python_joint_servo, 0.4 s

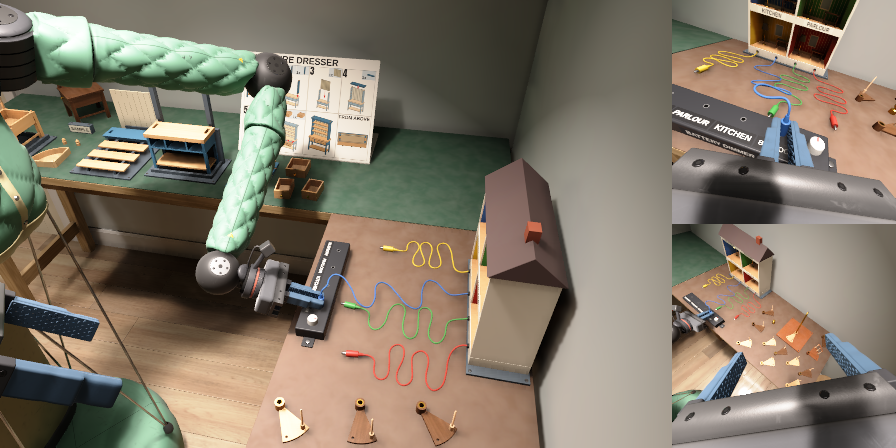R joints 38 74 -15 138 -104 71 1, 619 -331 1249, 67 35 -65, 68 -65 34, 110. L joints 70 40 -116 121 -12 -91 -65, 691 140 822, 92 14 -36, 15 -99 0, 11. Torso joints 726. Base. Camera 873 -541 1595, -16 76 -63, 98 19 -1
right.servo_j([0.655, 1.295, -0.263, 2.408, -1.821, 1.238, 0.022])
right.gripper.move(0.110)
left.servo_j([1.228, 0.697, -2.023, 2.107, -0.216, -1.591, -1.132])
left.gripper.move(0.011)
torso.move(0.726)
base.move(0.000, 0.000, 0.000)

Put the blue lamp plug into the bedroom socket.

right.servo_j([0.654, 1.294, -0.264, 2.407, -1.822, 1.237, 0.021])
left.servo_j([1.227, 0.697, -2.022, 2.105, -0.215, -1.592, -1.133])
left.gripper.move(0.030)
